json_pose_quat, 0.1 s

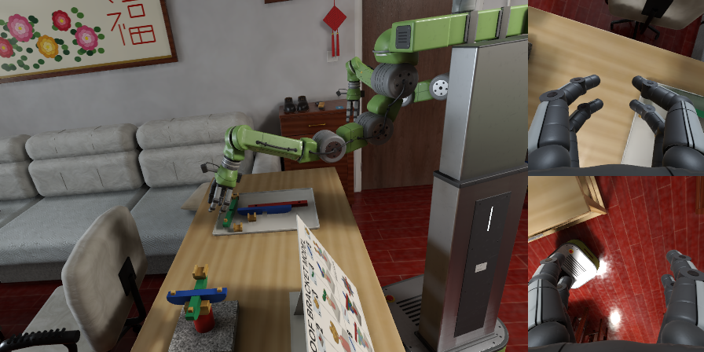R 635 40 249, 1 4 -100, 82 -58 -2, 126, tips 18 -74 147, 18 74 147, -18 74 147, -18 -74 147. L 123 850 187, 7 45 -89, 100 -7 5, 40, tips 18 28 147, 18 -28 147, -18 -26 146, -18 28 147. Base. Camera -879 889 705, 89 -20 -40, -26 -96 -12
{"right": {"position": [0.635, 0.040, 0.249], "rotation": [0.015, -0.888, -0.459, -0.013], "gripper": 0.126, "thumb": [0.018, -0.074, 0.147], "index": [0.018, 0.074, 0.147], "middle": [-0.018, 0.074, 0.147], "ring": [-0.018, -0.074, 0.147]}, "left": {"position": [0.123, 0.850, 0.187], "rotation": [0.144, -0.705, -0.668, -0.187], "gripper": 0.040, "thumb": [0.018, 0.028, 0.147], "index": [0.018, -0.028, 0.147], "middle": [-0.018, -0.026, 0.146], "ring": [-0.018, 0.028, 0.147]}, "base": [0.000, 0.000, 0.000]}

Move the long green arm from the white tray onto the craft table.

{"left": {"position": [0.169, 0.836, 0.161], "rotation": [0.140, -0.585, -0.759, -0.249], "gripper": 0.034, "thumb": [0.018, 0.025, 0.146], "index": [0.018, -0.024, 0.146], "middle": [-0.018, -0.023, 0.145], "ring": [-0.018, 0.024, 0.146]}}
